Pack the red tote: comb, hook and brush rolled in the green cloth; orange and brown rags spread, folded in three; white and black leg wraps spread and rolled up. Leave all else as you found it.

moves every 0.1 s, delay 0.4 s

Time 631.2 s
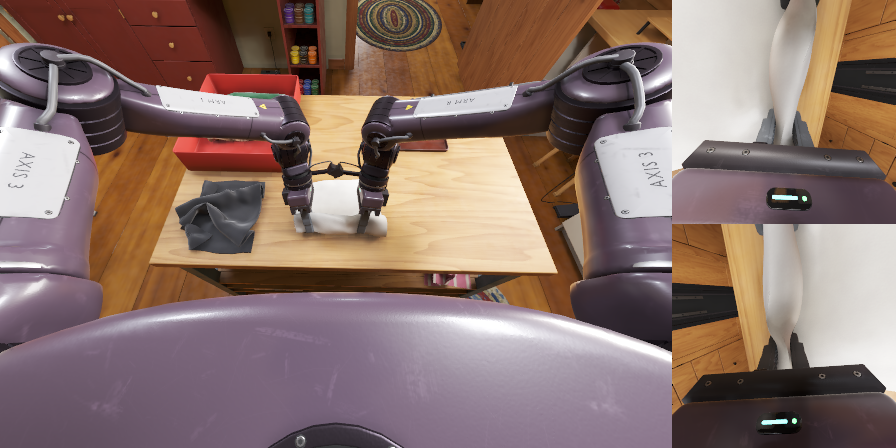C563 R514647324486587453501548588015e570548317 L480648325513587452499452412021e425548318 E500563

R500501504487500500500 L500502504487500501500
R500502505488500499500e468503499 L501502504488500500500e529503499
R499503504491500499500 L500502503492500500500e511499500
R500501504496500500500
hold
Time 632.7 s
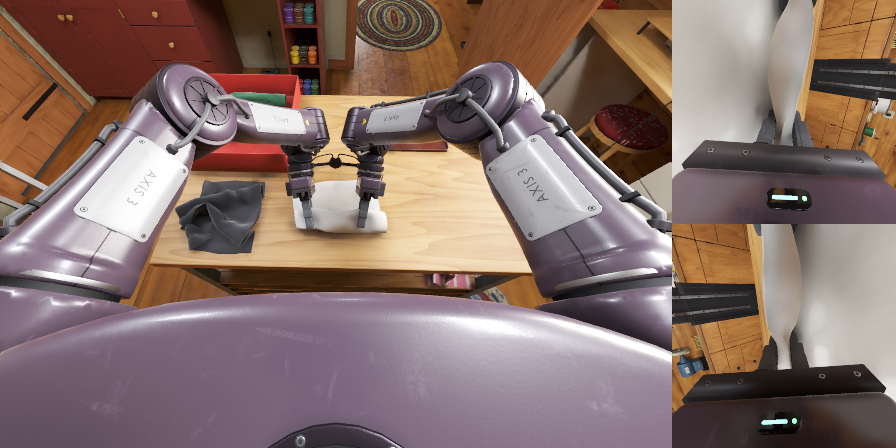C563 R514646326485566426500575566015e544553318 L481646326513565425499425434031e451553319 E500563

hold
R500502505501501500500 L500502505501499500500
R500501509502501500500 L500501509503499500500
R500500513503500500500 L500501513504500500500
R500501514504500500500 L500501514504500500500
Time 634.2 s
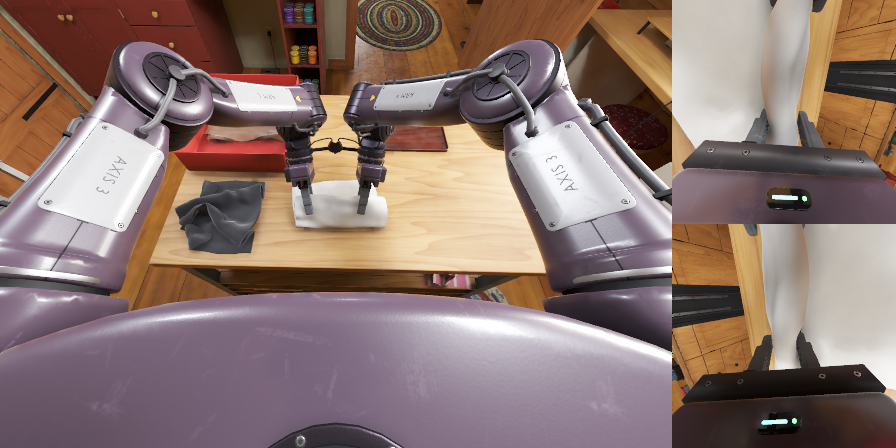C563 R514642337486580442501559581037e552547319 L481643338514580442499441419040e443547320 E500563

R501488505511500500500 L501488504511500500500
R504493496513500500500 L502492496513500500500
R506495488515500500500 L503495489515500500500
R506494485515500500500 L503495485515500500500
R505494485515500500500 L503494485514500500500
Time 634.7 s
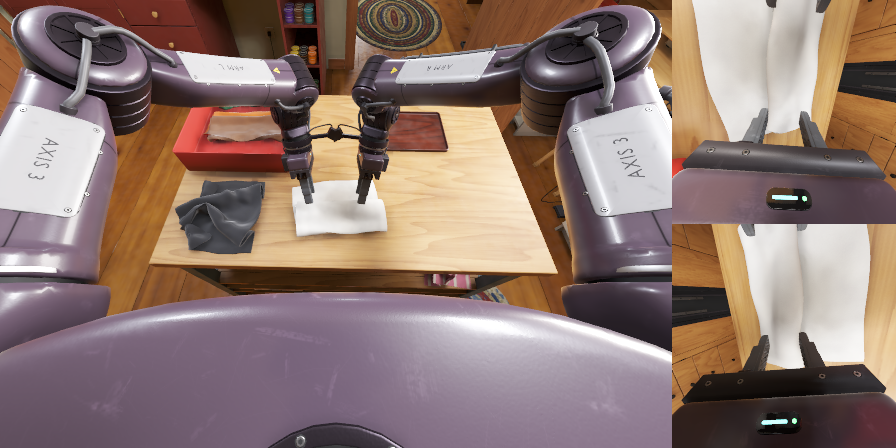C563 R514635343486591461501539592042e566539317 L481636343514591461499461408044e429539318 E500563

R506496486514500500500 L502495486514500500500
R505498486514500500500e527489484 L502497487515500500500
R502502486514500500500 L501502486515500500500
R500506486515500500500 L501506486514500500500e486493492
R500507487515500500500 L500508487514500500500
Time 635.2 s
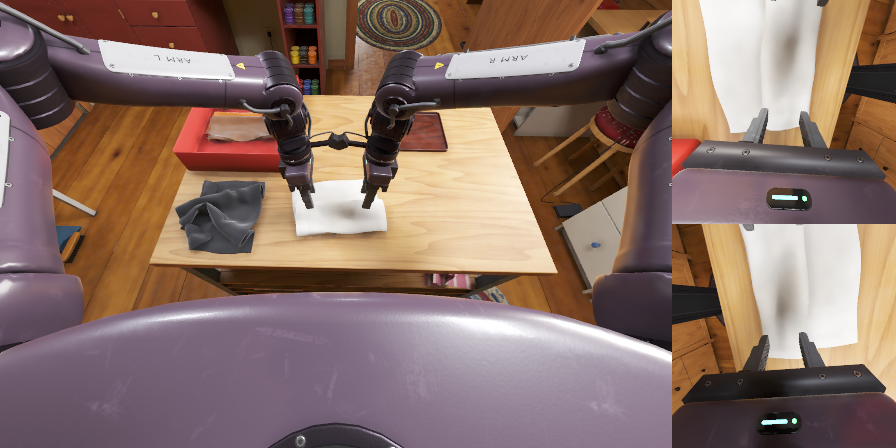C563 R517631336486598489501512599042e586534310 L482631337514598488499488401044e413534313 E500563

R500507487514500500500 L500508486515500500500
R500507486514500500500 L500507486515500500500
R500506488513500500500 L500505489512500500500
L500504494506500500500
R500503500
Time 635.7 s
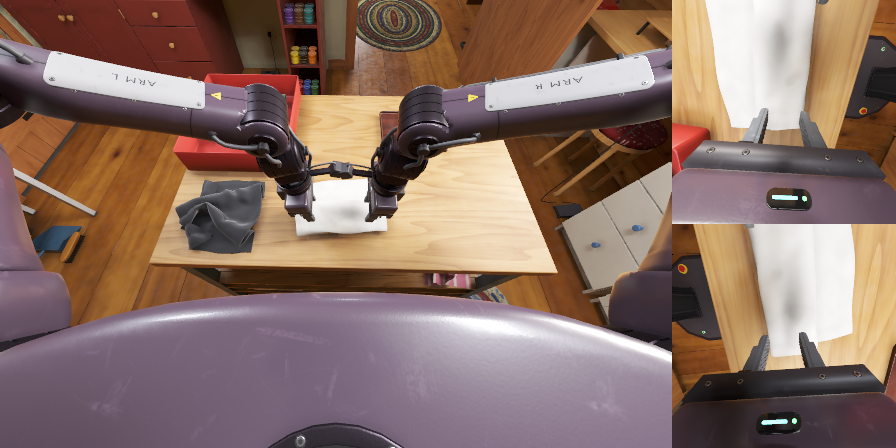C563 R518632328486598517501483599042e592533306 L482632328514598516499517401044e407533310 E500563

hold
hold
R500504512494499500516 L500504512494500500514
R500507523487499500530e499496500 L500506522487500500528
R500508528484500500500 L500508526484500500500
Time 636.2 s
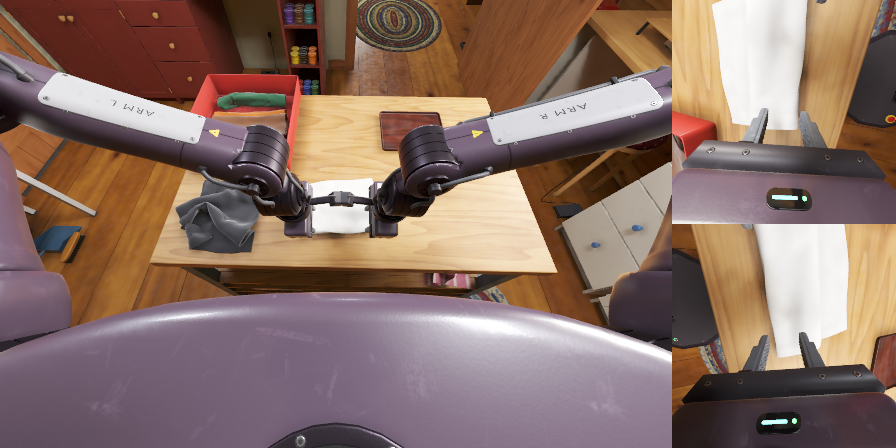C563 R518633324486594531501469595042e593534307 L482634324514594530499531405044e408534311 E500563

R499508528484500500540 L500509526484500500540
R499507526485500500540 L500508525485500500540
R500507524486500500532 L500507523486500500532e513501506
R500512515491500500500 L500511514492500500500e509501504
R500517506 L500516506
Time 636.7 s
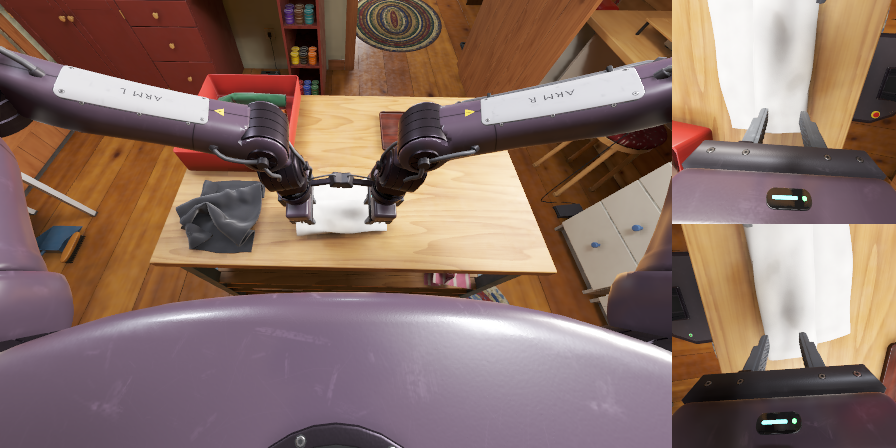C563 R518636334486599510501490600054e589535308 L482637334514599509499509400054e409536312 E500563

R500519501 L500519501500500500500
R500518501 L500519500
R500519501 L500519502
R500517502 L500518502
R500511502 L499512502
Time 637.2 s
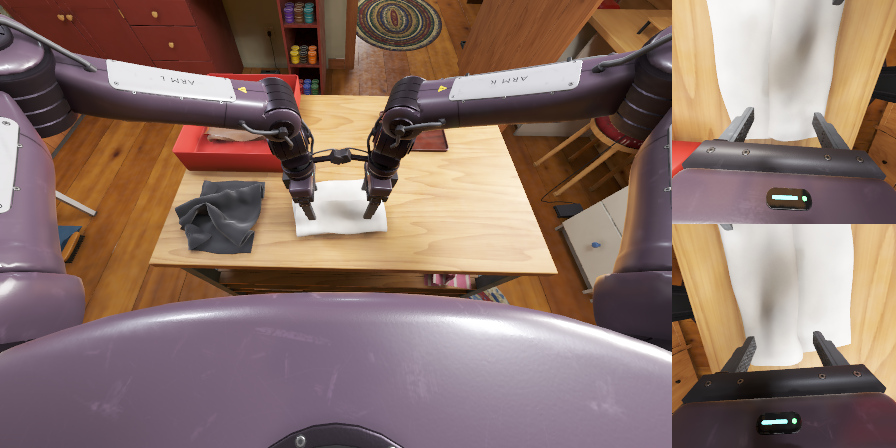C563 R518642340486599496500504600086e583539312 L482642340514599496499496400085e415540315 E500563

hold
L500501501
R500502501500500500497 L500501501500500500497
R500502501 L500502501
hold
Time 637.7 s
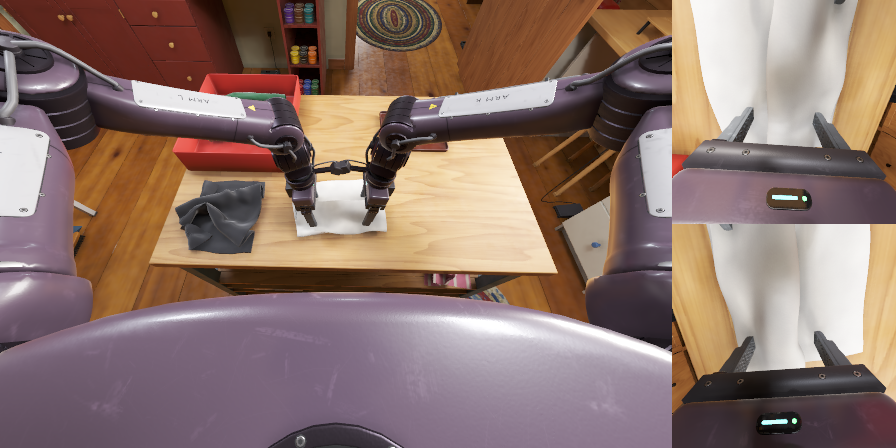C563 R518649340486599496500504600086e582543313 L482649340514599496499496400086e416544316 E500563

hold
R499502501500500500497 L500502501500500500497
hold
hold
R500502501500500500497 L500502501500500500497
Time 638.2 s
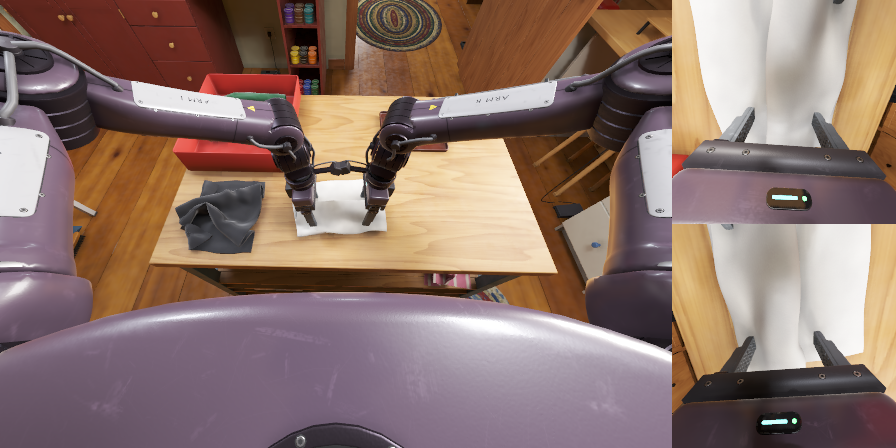C563 R518649340486599496500504600083e582543313 L482649340514599496499496400083e416544316 E500563

hold
R500501501500500500497 L500502501500500500497
hold
R500502501500500500497 L500502501500500500497
hold
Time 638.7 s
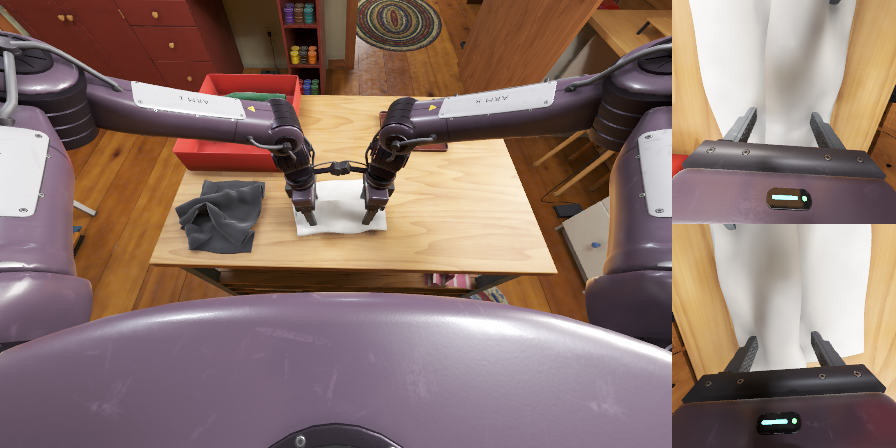C563 R518649340486599497500503600077e583543313 L482649339514599496499496400077e416544316 E500563

R500502500499500500497 L500502501500500500497
R500502499 L500502499
R500502498500500500497 L500501498500500500497
R499501497 L501501497
R499501497500500500497 L501502497500500500497
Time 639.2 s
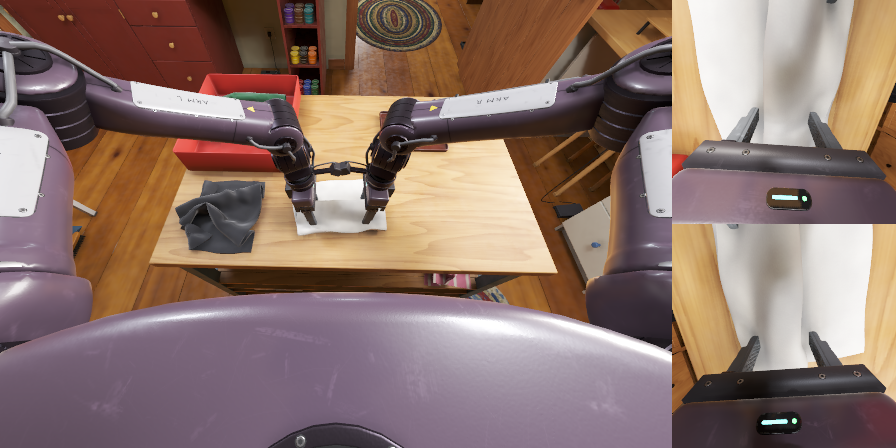C563 R518649340486599497500503600068e583543313 L482649339514599496499496400068e416544316 E500563

R500502498 L500503497
R500502498500500500497 L500502498500500500497
R500502497 L500502498
R500501497500500500497 L500502497499500500497
R499501498 L500502496
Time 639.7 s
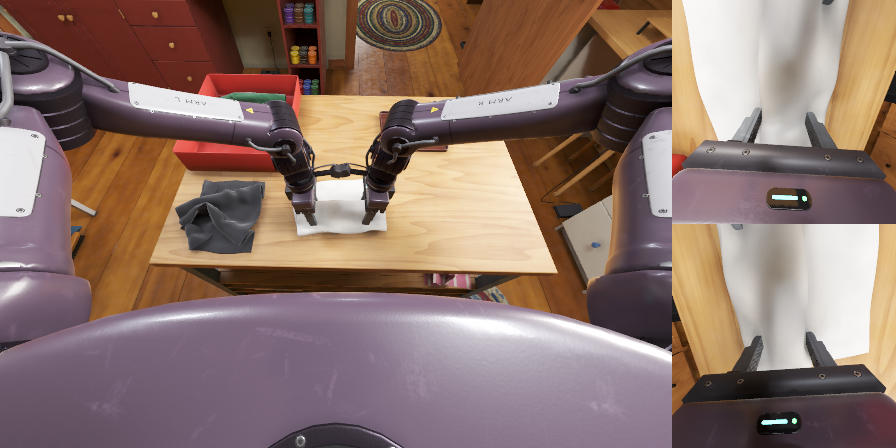C563 R518649338486599497500504600062e584543313 L482649337514599497499497400062e415544315 E500563

R499502498500500500497e503494498 L500502497500500500497
R500502497 L500502497
R500502497499500499497 L500502497500500500497
hold
R500502500500500500497 L500502501500500500497
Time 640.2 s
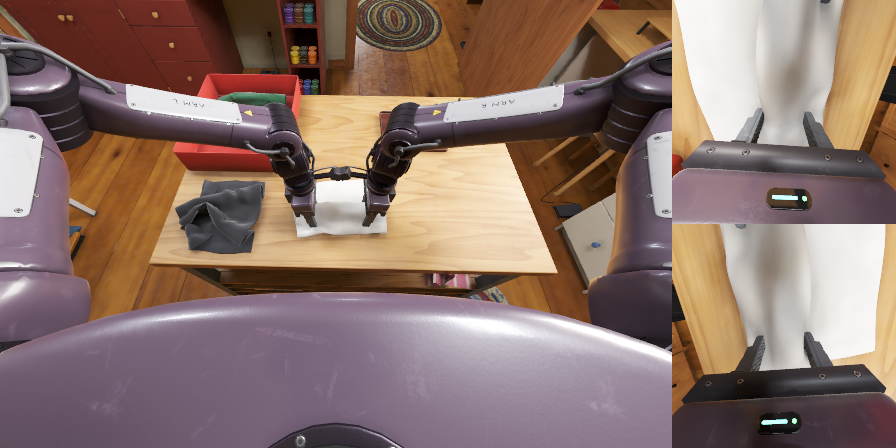C563 R518649336486599497500503600053e584543312 L482649335514599496499496400053e414544315 E500563

hold
R500501501500500500497 L500502502499500500497
hold
R500502502500500500497 L500502501500500500497
L500502501
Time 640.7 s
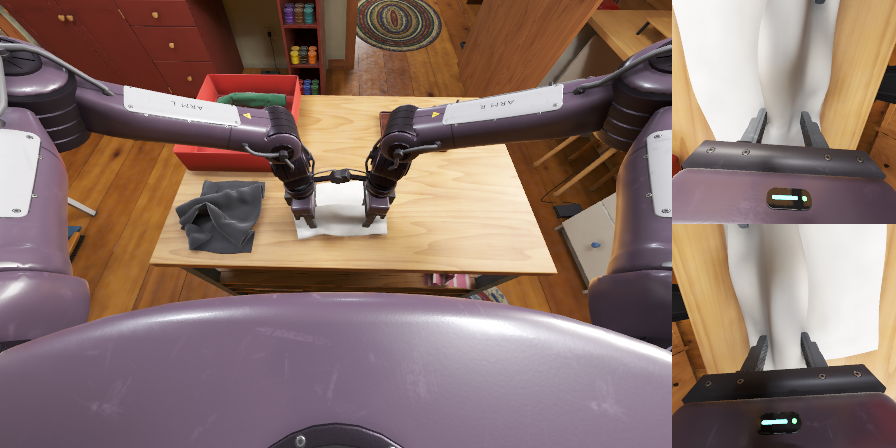C563 R518649334486599497501503600047e584542312 L482649334514599497499497400047e414544315 E500563

R500502501500500500497 L500502501500500500497
hold
R499502502499500500497 L500502502500500500497
R500501502
R500498500498500500497 L500498500498500500497
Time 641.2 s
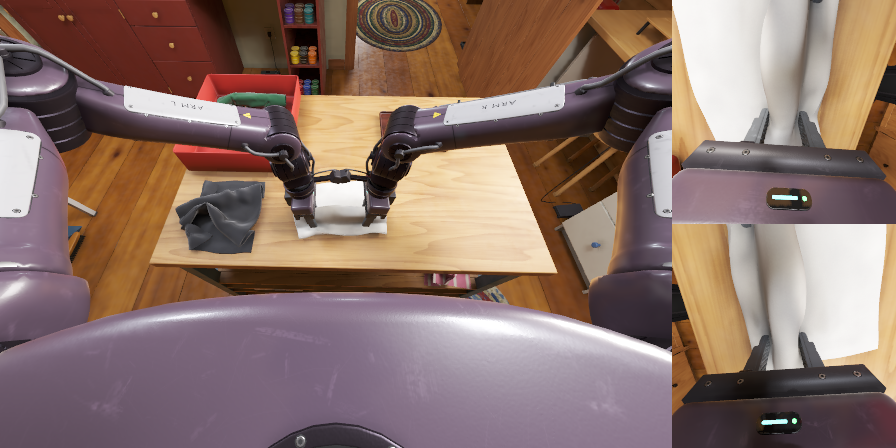C563 R518649334486599497501503600038e584542312 L482649334514599496499496400039e414544315 E500563

R500494498497500500500 L500494497496500500500e497490498
R500492497496500500497 L500492497496500500497
R499492496495500500500 L500492497496500500500
R499495498 L500495498497500500500
hold
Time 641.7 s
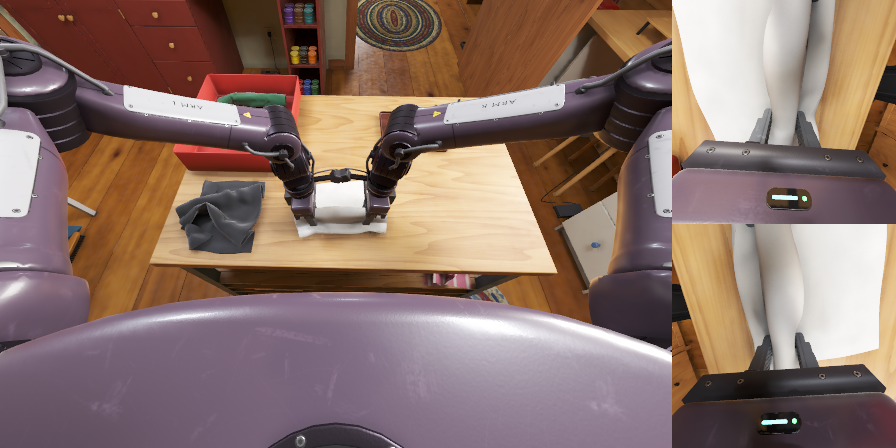C563 R518648334486599495501506600032e584542312 L482648333514599494499494400033e414543315 E500563

hold
hold
R498500496498500500500 L498500496498500500497
R496499491497500500497 L496499491497500500500
R496498489497500500496 L496498489497500500500
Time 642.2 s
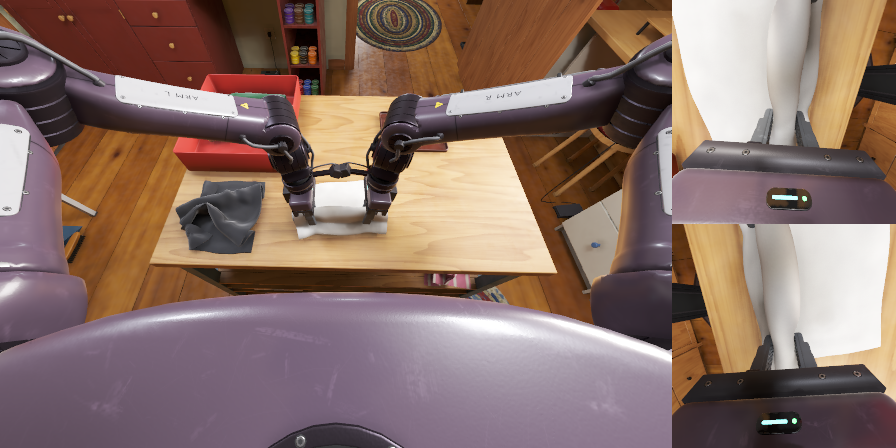C563 R518645332486598490501510599029e584541312 L482645332514598490499490401030e414541315 E500563

R496498489497500500508 L496498488497500500500
R495498490497500500500 L496498488496500500500
R495498490496500500500 L496498489496500500500
R497500490496500500500 L497500489497500500500
R499503489497500500500 L499503488497500500500
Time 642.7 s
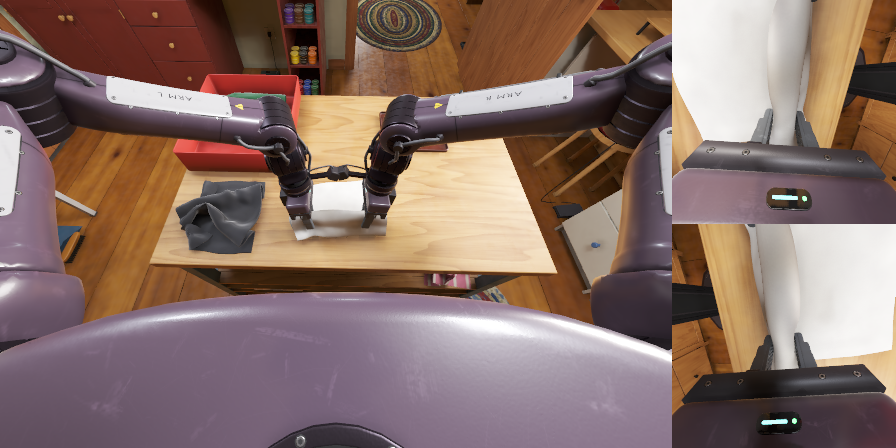C563 R516643327486598485501515599025e585541312 L480643326514598485499485401028e411541314 E500563

R500504489497500500500 L500504487497500500500
R500504490497500500500 L501504488497500500500
R500504490497500500500 L501504488496500500500
R500504491497500500500e503497498 L500504489496500500500
R500503495 L500503494
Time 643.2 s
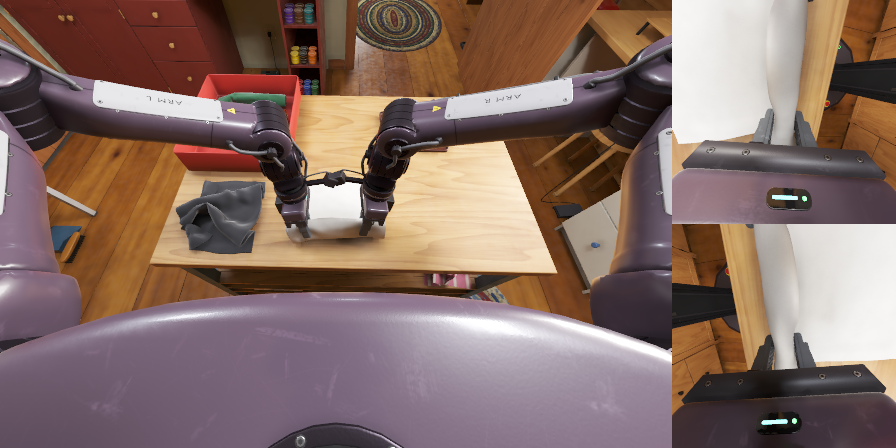C563 R515643321486597480501520598027e585541312 L479643319514597480499480402028e409542313 E500563

Le497496498
hold
hold
R500504498497500500500 L500504498498500500500
R500507495496500500500 L500507495496500500500
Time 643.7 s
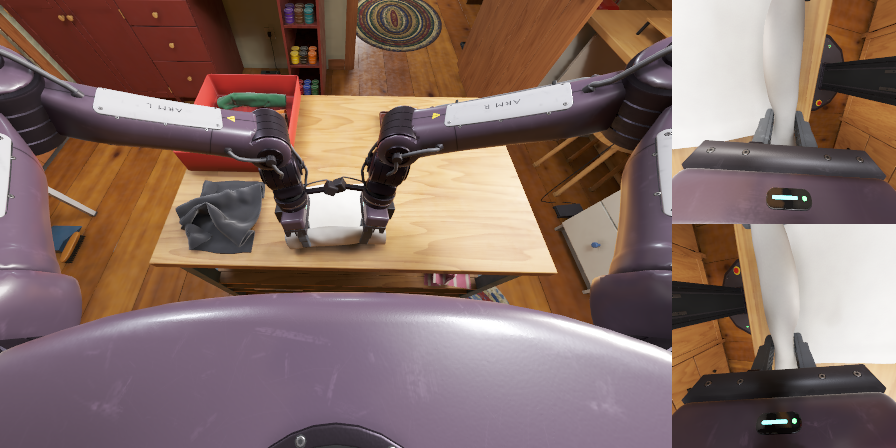C563 R515644317486596476501524597027e585541312 L479644315514596476499476403028e408542312 E500563

R500509494496500500500 L500509494495500500500
R500508495495500500500 L500509494496500500500
R500507496 L500507496
R500507497 L500506498499500500500
R500506498 L500506498
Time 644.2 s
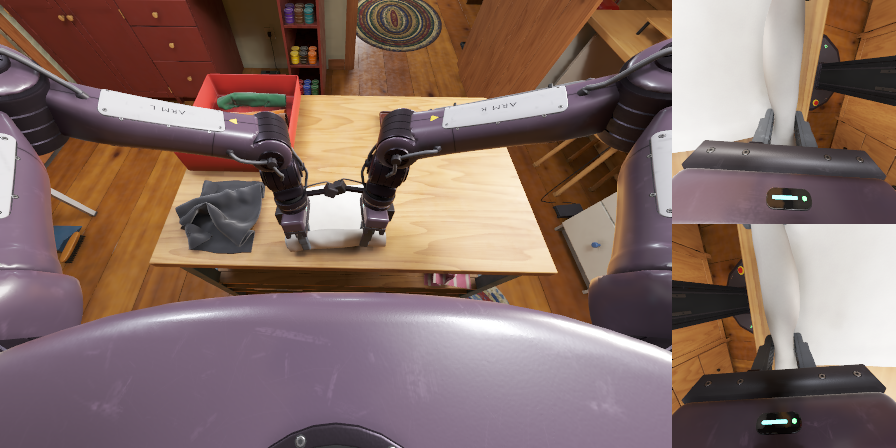C563 R515645314486595472501528596027e584543312 L479646312514595471499471404028e409544313 E500563

R500505499500500500523 L500506498500500500522
R500504500501500500500
R500503500502500500540 L500502501502500500540
R500502502504500500540 L500502502504500500540
R499501504506500500540 L500502504506500500540
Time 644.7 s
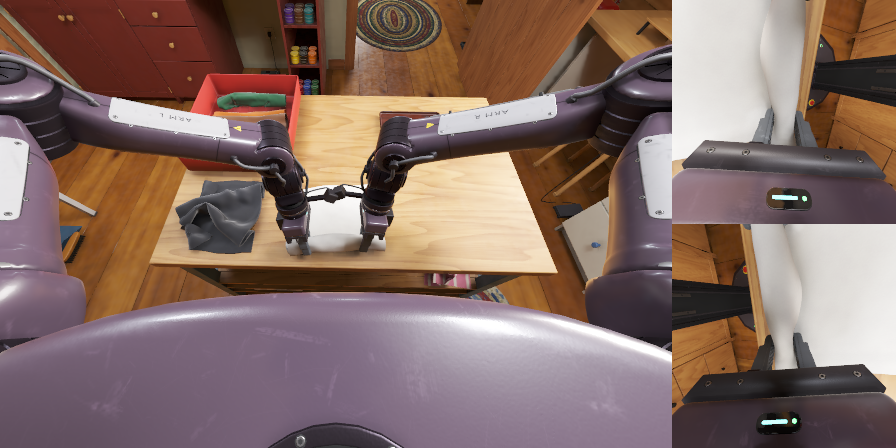C563 R515648312486594470501531595027e584545313 L479648310514594470499469405028e409546313 E500563

R499502507507500500535 L500502507506500500539
R500503510506500500500 L500503510506500500500
R501503512506500500500 L500503512507500500500
R500503513506500500500 L500502513507500500500
R500502510505500500500 L500502510505500500500e498493498
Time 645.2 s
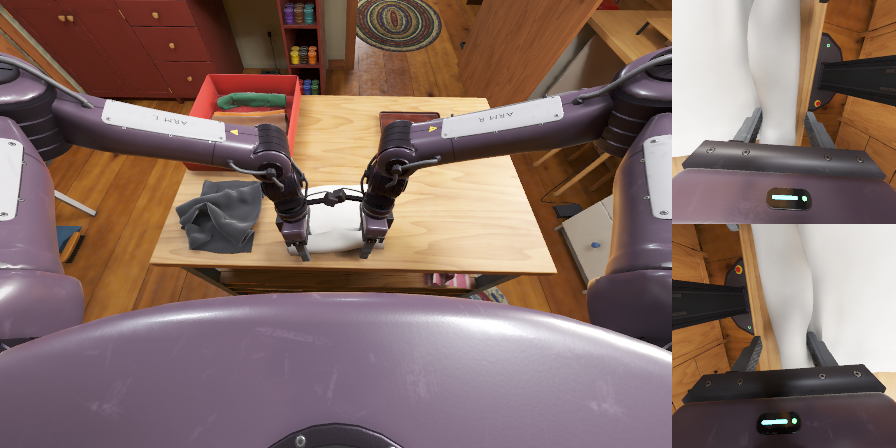C563 R515648314486597478500522598079e585545313 L479648312514596477499477403067e408545313 E500563

R500501506503500500500e503494498 L500502507
R500501503 L501501504501500500500
R499500502 L501500502
R500493501 L500493501
R500483501501500500500 L500483501
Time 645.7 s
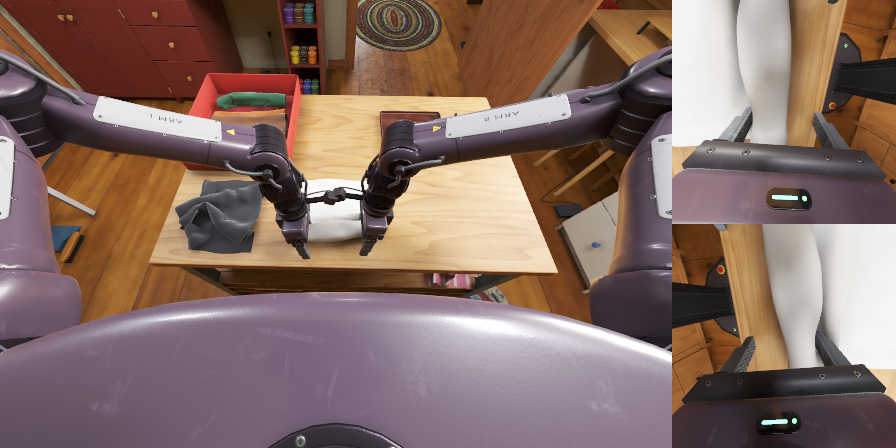C563 R515648318486598488501513599085e586543312 L479648316514598487499487401085e408543312 E500563

R500479501 L500479500501500500500
R500479501 L500479500
R500480501 L501479501
R500482501501500500500 L500482502500500501500
R500489501 L500489501
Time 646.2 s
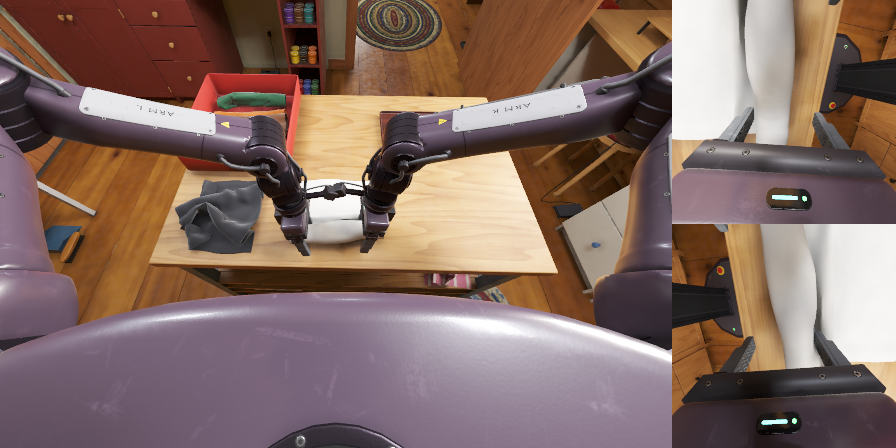C563 R515641318486598489500511599085e587540310 L479642316514598489499488401085e406540311 E500563

hold
hold
R499502502
hold
hold
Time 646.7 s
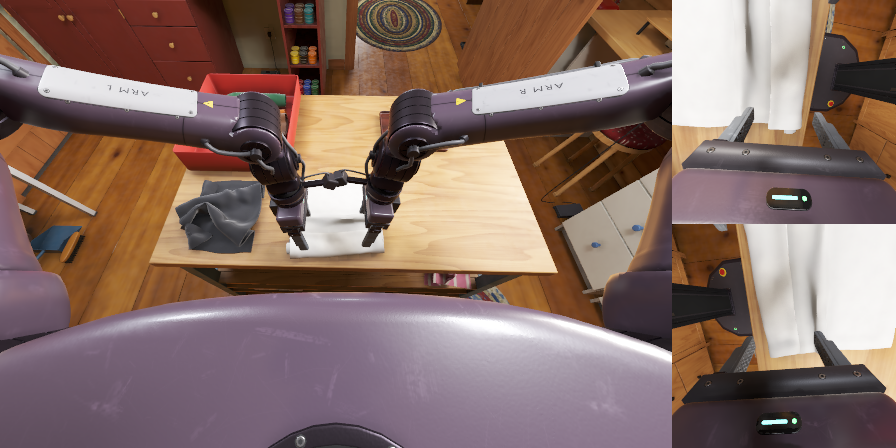C563 R515633318485598490501510600085e589536309 L479633316514598489499489401085e405535310 E500563

R500500515500500500493e496494500 L500501516501500500493
R499499529e493493502 L499500530
R499500535501500500500e494495502 L498500535
R499502534e492498503 L498501535501500500500
R498501534e492497503 L498501535502500500493
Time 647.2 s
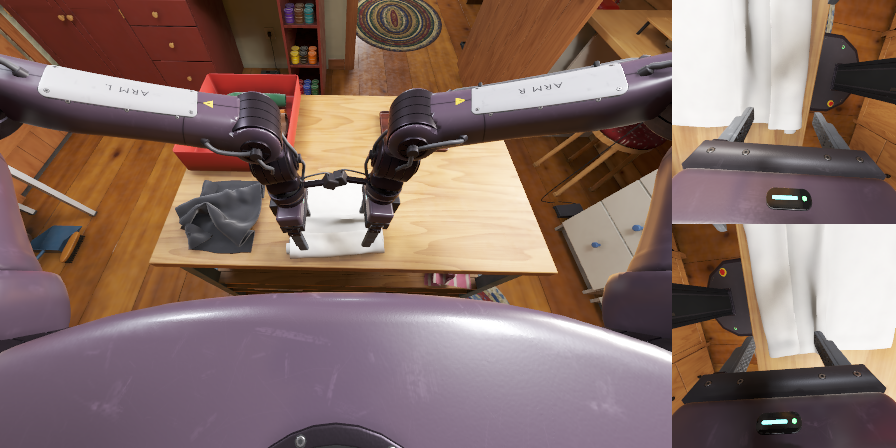C563 R515633320486598490500510599085e588535309 L479633319514599490499490401085e405535310 E500563

R498502533501500500493e492497503 L498501534501500500493
R498503533502500500500e491498503 L498502534501500500493
R498505533502500500493 L498504534501500500493
R498507533 L498508534501500500493
R498510532501501500493 L498510533502500500493
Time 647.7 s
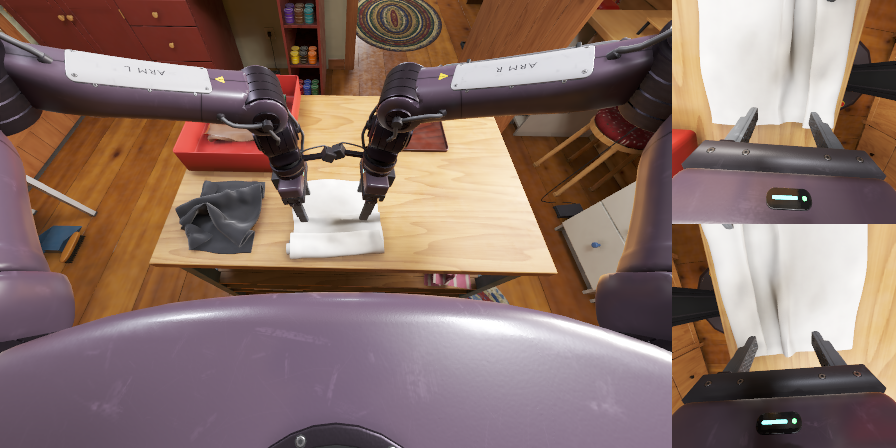C563 R514633338486599491500509600071e582535312 L478633337514599491499491400071e410535312 E500563

R497515531 L499515531502500500493e510501504
R497517526501500500493 L499517527501500500493e509504504
R498512516 L499512516500500500493e502502501
R500505506501500500493 L500506506500500500493
L500501502501499500494
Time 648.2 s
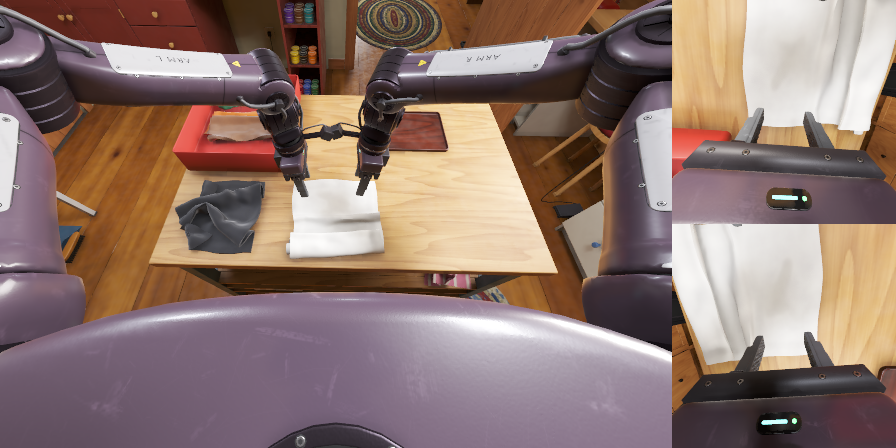C563 R513637355486599493501507600057e572538316 L477637354514599494499494400053e418537315 E500563

R500500501500500500497
L500502502500500500500
hold
R500503502
hold
